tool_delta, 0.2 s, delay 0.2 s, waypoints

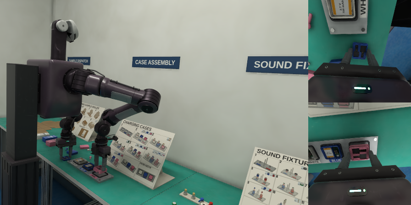R -251 496 1079, 0 100 0, 76 0 -65, 56. L -512 534 1266, 0 100 0, -73 0 -69, 44. Base. Camera 550, 1 12 99, 100 -8 0

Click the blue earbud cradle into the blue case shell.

R500500513500500500492 L500500500500500501492 B500500500
